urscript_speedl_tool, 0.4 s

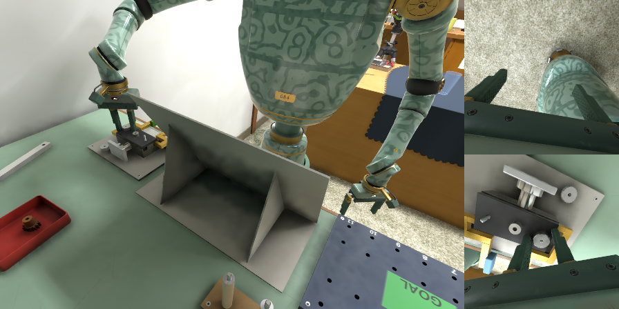R -315 413 655, 0 100 -1, -100 0 -2, 34. L 498 691 579, 0 100 0, -100 0 -8, 110. Base. Camera 1277, 3 61 79, 100 -4 0

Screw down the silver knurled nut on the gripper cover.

speedl(in_tool([0.000, -0.001, 0.002, -0.01, 0.00, 1.78]), a=5) # right
rq_move(255) # right
speedl(in_tool([0.000, 0.000, 0.000, 0.00, 0.00, 0.00]), a=5) # left
rq_move(0) # left
set_base([0.000, 0.000, 0.000])
